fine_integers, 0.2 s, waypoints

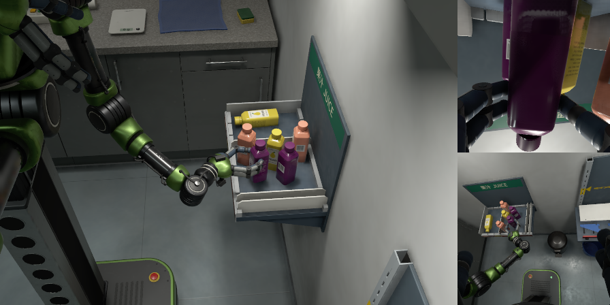R 218 -249 1704, 63 20 -75, 11 -98 -17, 126, tips 0 -75 146, 12 74 147, -12 74 147. L 565 101 1036, 97 25 -3, -25 97 -1, 44, tips 0 30 144, 12 -31 146, -12 -31 146. Base. Camera 400 -858 2090, 6 68 -73, 100 -9 0
21776,-24936,170388,-27632,-715,-10059,12610,0,-7484,14559,1152,7362,14675,-1152,7362,14675,56504,10149,103628,-2077,15953,1909,4412,0,3022,14428,1152,-3094,14633,-1151,-3106,14633,0,0,0

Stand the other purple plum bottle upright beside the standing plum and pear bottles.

21814,-24974,170378,-27628,-724,-10065,12610,0,-7483,14560,1151,7361,14675,-1152,7361,14675,56635,10248,102363,-2205,15905,1920,2921,0,515,13625,1151,-956,14048,-1152,-779,13966,1,-3,0
